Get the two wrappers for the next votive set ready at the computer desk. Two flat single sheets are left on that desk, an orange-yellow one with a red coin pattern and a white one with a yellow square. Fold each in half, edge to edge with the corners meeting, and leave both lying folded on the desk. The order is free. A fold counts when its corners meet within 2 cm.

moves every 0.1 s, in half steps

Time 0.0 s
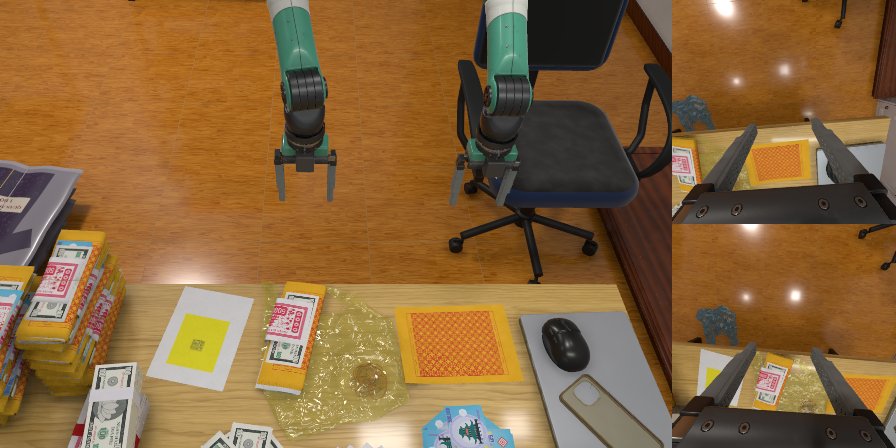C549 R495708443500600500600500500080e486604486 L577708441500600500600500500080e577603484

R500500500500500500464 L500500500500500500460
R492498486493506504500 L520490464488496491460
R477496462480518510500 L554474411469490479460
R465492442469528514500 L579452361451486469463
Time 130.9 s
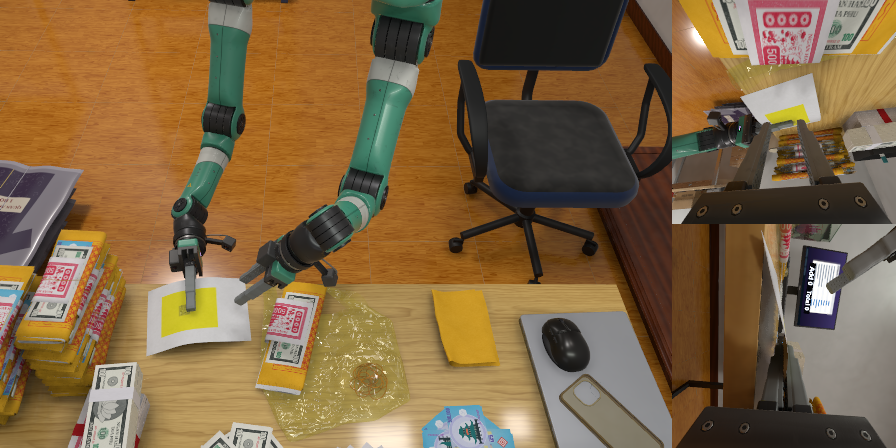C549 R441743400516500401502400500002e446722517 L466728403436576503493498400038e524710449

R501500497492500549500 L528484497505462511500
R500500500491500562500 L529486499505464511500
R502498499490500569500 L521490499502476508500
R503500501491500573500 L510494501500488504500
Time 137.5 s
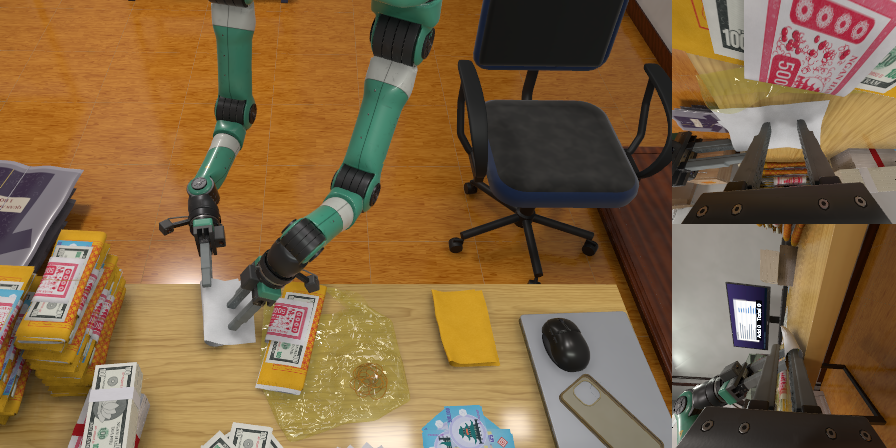C549 R446743416516503401499600503013e451727533 L459747400444582491515500401038e520714456

R490500581500500500500
R493500562
R497500537
R499498517
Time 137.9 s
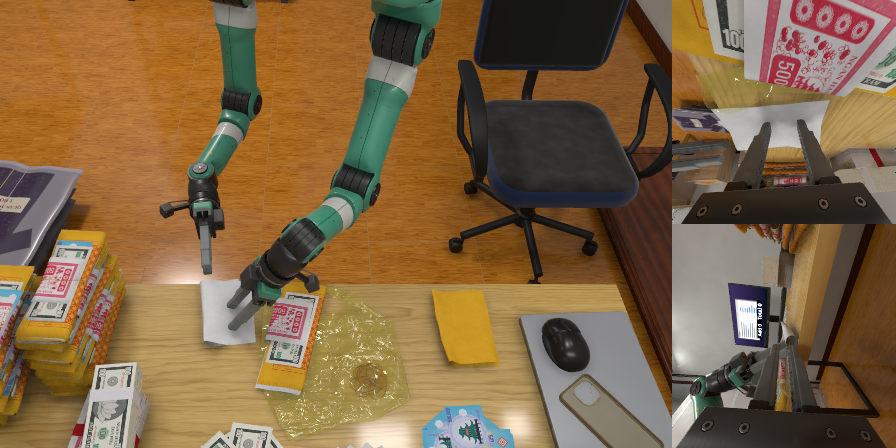C549 R445743426515504401499600504013e453729544 L459747400444583491515500401038e520714456

hold
hold
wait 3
R495476499500500500540
R488450496500500500540
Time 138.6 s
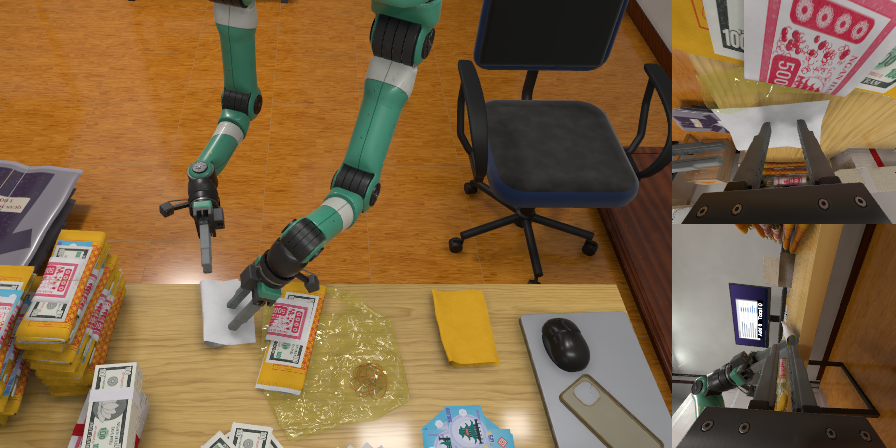C549 R445742426516503401499600503013e454729544 L459747400444583491515500401038e520714456

R482430494500500500540
R481426493500500500540
R481424493499500498540
R486428485497500499534
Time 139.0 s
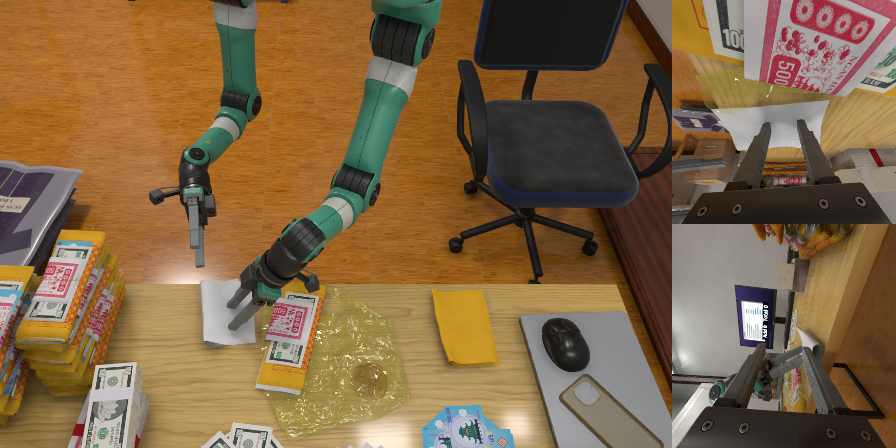C549 R442730425516503401499600503060e453729543 L459747400444583491515500401038e520714456

R494450452
R507476411500500500500
R515494381
R520500371
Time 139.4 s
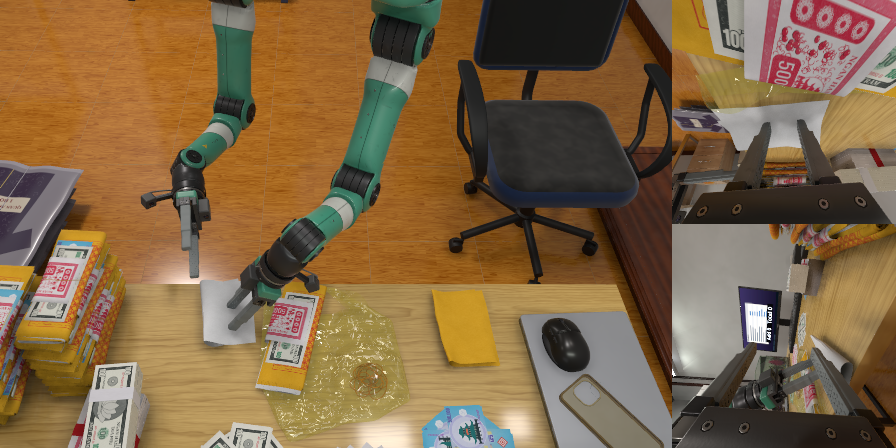C549 R442723412516503401499600503080e450727532 L459747400444583491515500401038e520714456

R518504372
R518508379
R515522409
R509538445
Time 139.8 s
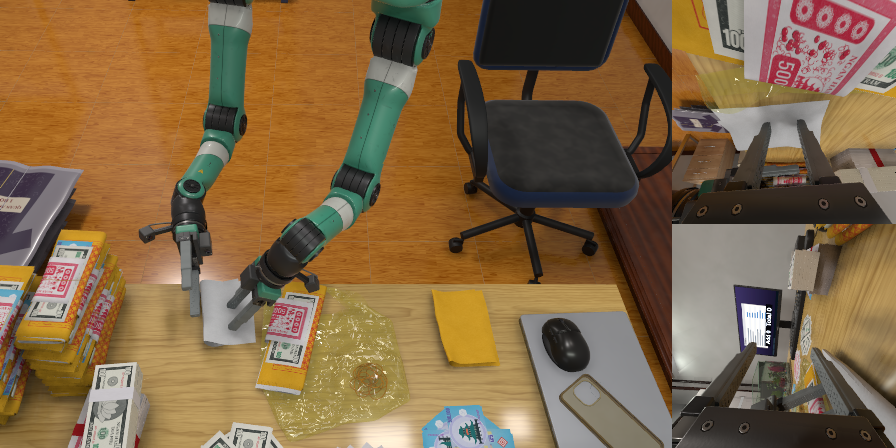C549 R445724392516502401500600502080e447720513 L459747400444583491515500401038e520714456

R503552477503502501500
R500552493
R501544497
R500534500
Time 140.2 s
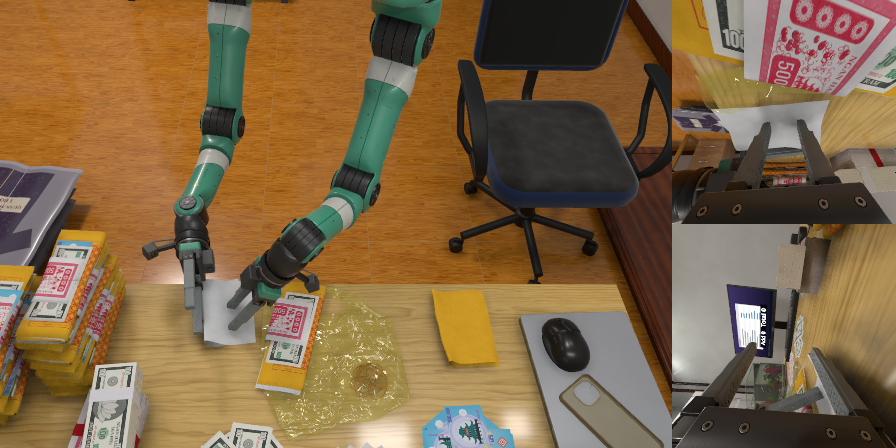C549 R446732389515503401499600503080e447718509 L459747400444583491515500401038e520714456

R501522502
R501508502
R502484503
R501466509
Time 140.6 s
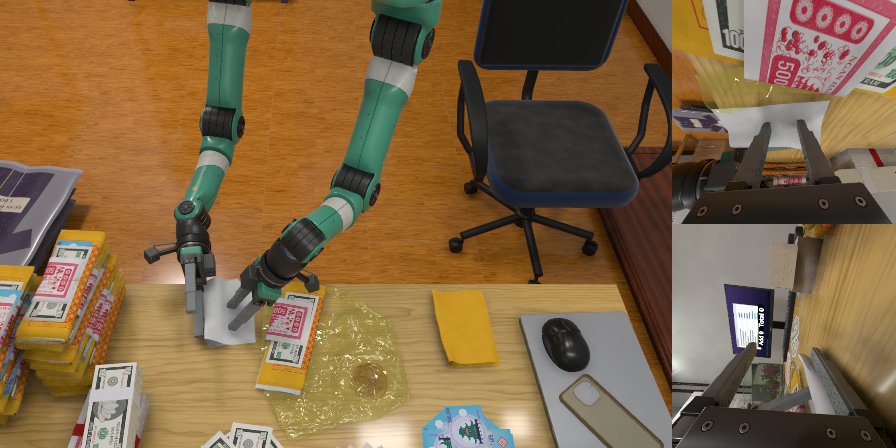C549 R446734389515503401499600503080e447717508 L459747400444583491515500401038e520714456

R496458533
R491464559
R490474583497500499500
R489484598 L501504502
